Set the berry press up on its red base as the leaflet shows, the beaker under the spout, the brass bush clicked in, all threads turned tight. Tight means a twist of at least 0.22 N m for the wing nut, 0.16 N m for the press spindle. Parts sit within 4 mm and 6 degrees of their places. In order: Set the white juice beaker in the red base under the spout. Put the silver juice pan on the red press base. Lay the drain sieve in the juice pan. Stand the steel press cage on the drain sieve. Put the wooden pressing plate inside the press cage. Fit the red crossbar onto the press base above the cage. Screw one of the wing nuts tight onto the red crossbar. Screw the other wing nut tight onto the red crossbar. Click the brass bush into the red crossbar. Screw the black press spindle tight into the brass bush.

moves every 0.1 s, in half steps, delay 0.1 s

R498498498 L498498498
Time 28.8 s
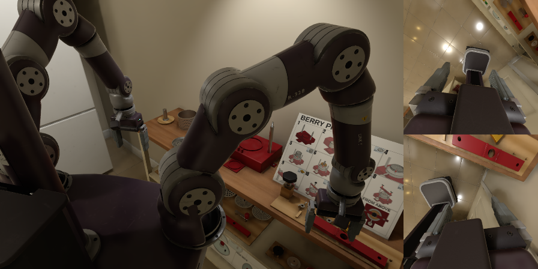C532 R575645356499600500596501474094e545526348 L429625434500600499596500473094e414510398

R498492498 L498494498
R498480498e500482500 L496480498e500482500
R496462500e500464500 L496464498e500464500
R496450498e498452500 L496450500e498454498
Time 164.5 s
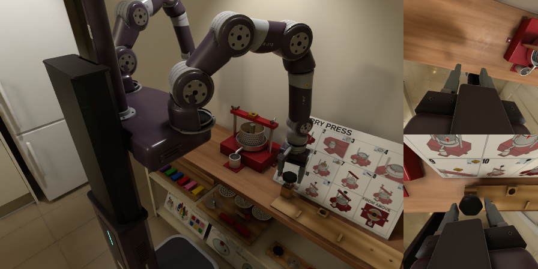C532 R572658425500600500582500443052e552534419 L480629536500600500574500433045e461507514

hold
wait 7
R498498502
hold
hold
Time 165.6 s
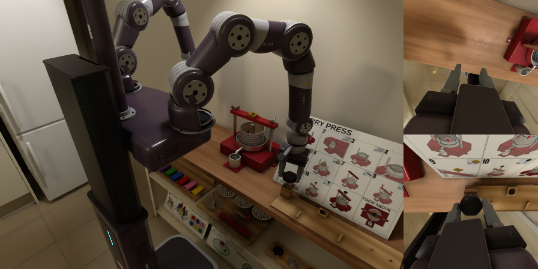C532 R572658425500600500582500443052e552534419 L480629536500600500574500433045e461507514

hold
R498484498
R498466498
R498444500
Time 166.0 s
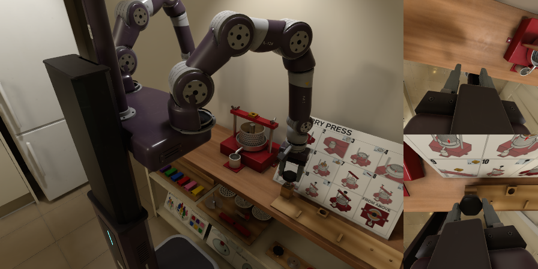C532 R572656425500600500583500444052e552533419 L481629536500600500574500433045e461507514

R496426502
R494418508500496500500
R492420518500492500500
R487420538500488502500
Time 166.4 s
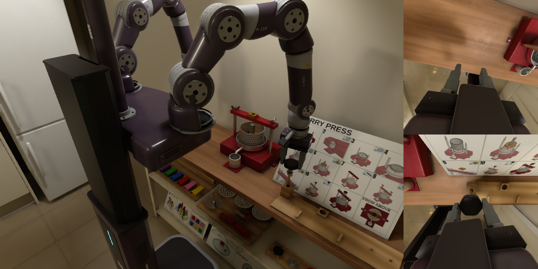C532 R571641426501600500584500445052e547521419 L480629536500600500574500433045e461507514

R477422560500482502500
R471426576500478500500
R469430584500476500500
R467434586500474502500
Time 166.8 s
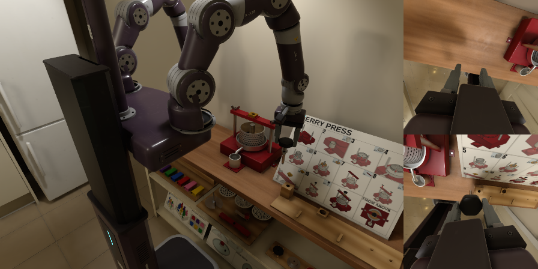C532 R567625439501600500590499456052e537509424 L480629536500600500574500433045e461507514

R467436588500474502500
R467440588502472502500
R467442588502472502500
R467442590502472500500
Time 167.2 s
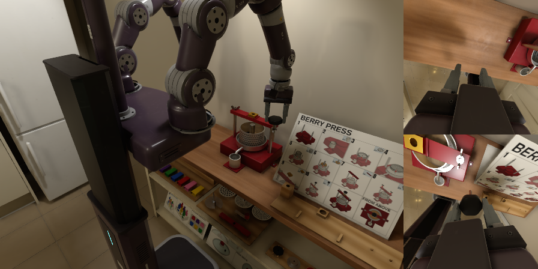C532 R560613457500600500597499475052e527501431 L480629536500600500574500433045e461507514

R467442594502472500500
R465446595502472502500
R467452594502474502500
R469462594500478500500
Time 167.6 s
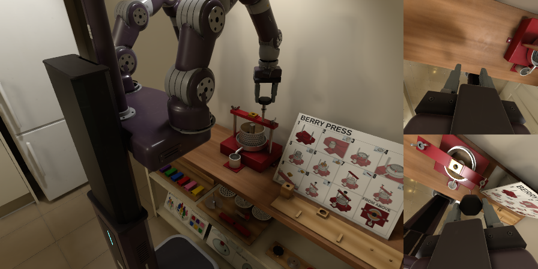C532 R553601477500600500600500495052e520498437 L480629536500600500574500433045e461507514

R471474590500482500500
R477496572502486500500
R485514552502490500500
R492524526502494500500
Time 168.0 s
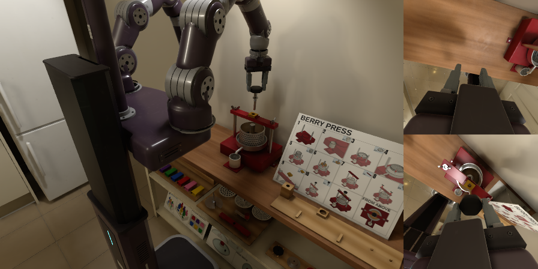C532 R549598494500600499600500507052e517501446 L480629536500600500574500433045e461507513

R496524508
hold
R498502498
hold
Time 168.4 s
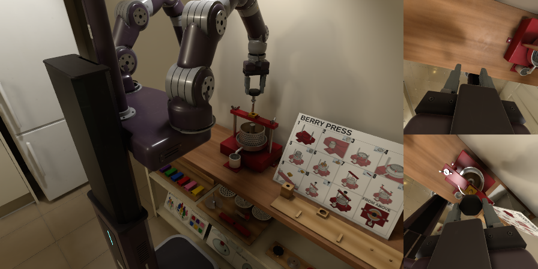C532 R548602496500600500600500508052e517504449 L480629536500600500574500433045e461507513

hold
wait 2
R500498496
hold
hold
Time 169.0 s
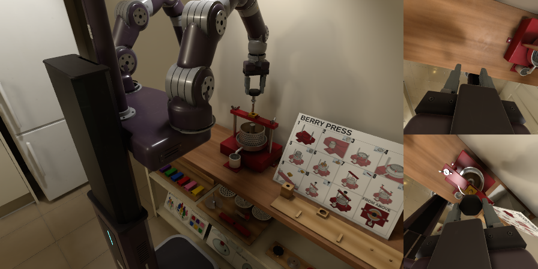C532 R548602496500600500600500508052e517504449 L480629536500600500574500433045e461507514

hold
R500500496
R502502494
R502506492
R502508492500500502500
R502508494
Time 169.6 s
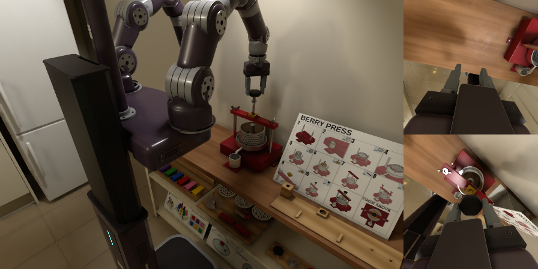C532 R549603495500600500600500508052e518504449 L480629536500600500574500433045e461507514

R500508498500500500500
R498508498
R498508498
R498508498
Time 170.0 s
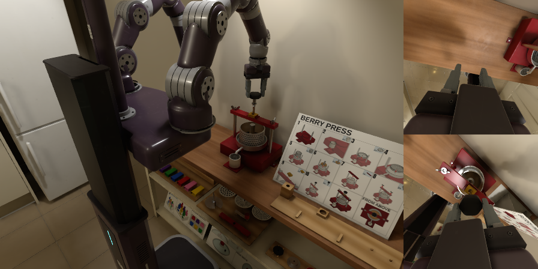C532 R549605495500600500600500509052e519506450 L480629536500600500574500433045e461507514

R500508498
R500508498
R498508496
R498510496
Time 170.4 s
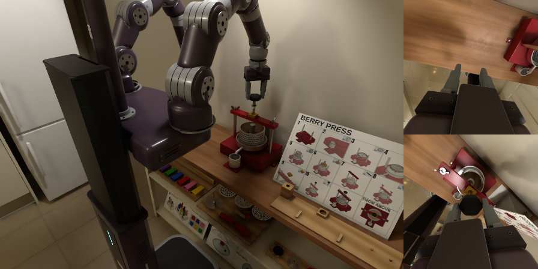C532 R549608495500600500600500509052e519507451 L480629536500600500574500433045e461507513

R498510498
R498508498
R498508498
R500508498
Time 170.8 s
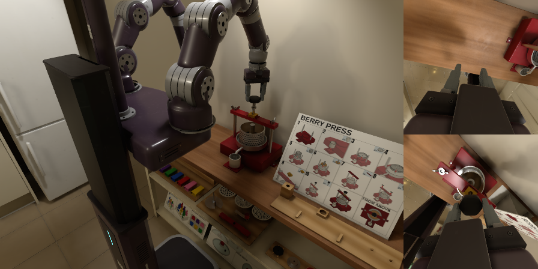C532 R549610495500600500600500509052e520508451 L480629536500600500574500433045e461507513

R500508498
R500508498
R498508496
R498506496
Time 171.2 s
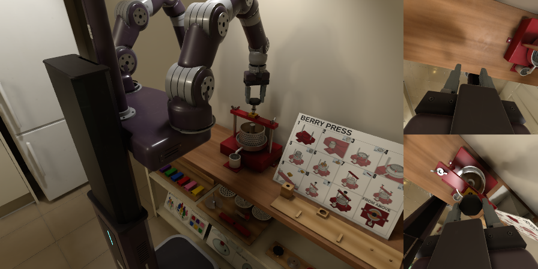C532 R549613495500600500600500509052e520509452 L480629536500600500574500433045e461507513

hold
hold
hold
R500498498500500500510
R500498498502500500508
